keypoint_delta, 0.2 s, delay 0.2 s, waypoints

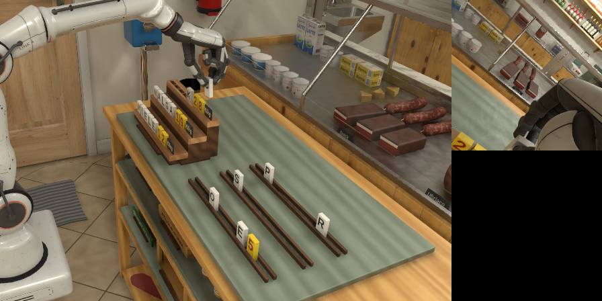R -17 519 1289, 21 98 3, 87 -20 46, 7, tips 21 51 177, 34 79 178, 9 80 177, -15 61 79, -32 60 72. Base. Camera 784, 3 51 86, 100 -6 0

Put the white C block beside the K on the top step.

R461470581504498501492502495t502519494i498491497m499493497r500500500l501500501 B500500500
